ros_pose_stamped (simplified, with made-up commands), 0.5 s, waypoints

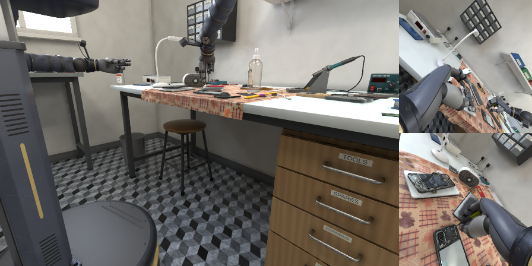R 585 -170 819, 15 8 -99, 82 55 16, 4, tips 15 36 124, 24 58 126, 6 54 125, -10 41 62, -22 40 56. L 471 229 904, 29 -96 0, -96 -29 0, 35, tips 15 -22 124, 24 -72 125, 6 -72 125, -10 -40 66, -22 -39 59. Base. Camera -283 -670 856, 82 49 -29, 52 -86 0
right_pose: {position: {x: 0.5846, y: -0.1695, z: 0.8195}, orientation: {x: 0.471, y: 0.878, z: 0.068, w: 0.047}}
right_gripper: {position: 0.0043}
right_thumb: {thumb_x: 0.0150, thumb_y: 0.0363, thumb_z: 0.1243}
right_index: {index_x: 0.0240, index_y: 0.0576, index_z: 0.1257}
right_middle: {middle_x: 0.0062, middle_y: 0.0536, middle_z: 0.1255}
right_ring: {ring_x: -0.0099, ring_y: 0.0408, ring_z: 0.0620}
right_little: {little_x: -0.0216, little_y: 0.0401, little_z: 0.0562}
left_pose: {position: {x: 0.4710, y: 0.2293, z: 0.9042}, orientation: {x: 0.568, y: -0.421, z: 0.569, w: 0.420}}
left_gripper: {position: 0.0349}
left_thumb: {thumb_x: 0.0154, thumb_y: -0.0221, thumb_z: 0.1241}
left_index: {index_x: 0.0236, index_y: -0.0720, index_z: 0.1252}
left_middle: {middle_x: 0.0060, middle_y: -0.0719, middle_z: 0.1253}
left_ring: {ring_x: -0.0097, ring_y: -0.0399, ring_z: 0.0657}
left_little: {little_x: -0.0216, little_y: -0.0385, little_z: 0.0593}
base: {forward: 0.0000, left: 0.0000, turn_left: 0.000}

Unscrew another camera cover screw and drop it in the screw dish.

right_pose: {position: {x: 0.5863, y: -0.1690, z: 0.8190}, orientation: {x: 0.471, y: 0.878, z: 0.068, w: 0.047}}
right_gripper: {position: 0.0000}
right_thumb: {thumb_x: 0.0160, thumb_y: 0.0423, thumb_z: 0.1228}
right_index: {index_x: 0.0233, index_y: 0.0525, index_z: 0.1247}
right_middle: {middle_x: 0.0058, middle_y: 0.0527, middle_z: 0.1256}
right_ring: {ring_x: -0.0099, ring_y: 0.0420, ring_z: 0.0586}
right_little: {little_x: -0.0207, little_y: 0.0411, little_z: 0.0537}
left_pose: {position: {x: 0.4713, y: 0.2292, z: 0.9041}, orientation: {x: 0.568, y: -0.421, z: 0.569, w: 0.420}}
left_gripper: {position: 0.0346}
left_thumb: {thumb_x: 0.0156, thumb_y: -0.0221, thumb_z: 0.1244}
left_index: {index_x: 0.0236, index_y: -0.0715, index_z: 0.1252}
left_middle: {middle_x: 0.0060, middle_y: -0.0720, middle_z: 0.1253}
left_ring: {ring_x: -0.0098, ring_y: -0.0399, ring_z: 0.0657}
left_little: {little_x: -0.0214, little_y: -0.0390, little_z: 0.0587}
